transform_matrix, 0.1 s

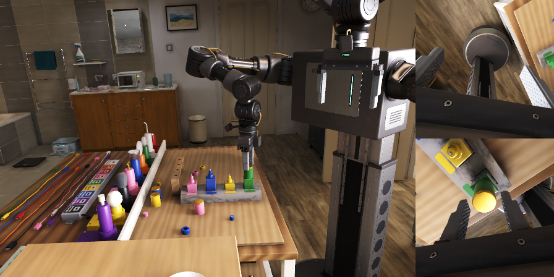R 366 -163 140, 0 0 -100, -84 -54 0, 46. L 380 220 432, 0 0 -100, 23 -97 0, 110. Base. Camera 1038 647 580, -50 -81 -30, -84 54 -5
right matrix: 0.544 -0.839 -0.002 0.366 -0.839 -0.544 -0.002 -0.163 0.001 0.003 -1.000 0.140; gripper: 0.046
left matrix: 0.972 0.234 0.002 0.380 0.233 -0.972 0.002 0.220 0.002 -0.002 -1.000 0.432; gripper: 0.110
base: 0.000 0.000 0.000

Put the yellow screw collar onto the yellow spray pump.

right matrix: 0.517 -0.856 -0.002 0.366 -0.856 -0.517 -0.003 -0.205 0.002 0.003 -1.000 0.162; gripper: 0.041
left matrix: 0.972 0.234 0.003 0.380 0.234 -0.972 0.002 0.220 0.003 -0.002 -1.000 0.433
base: 0.000 0.000 -0.001
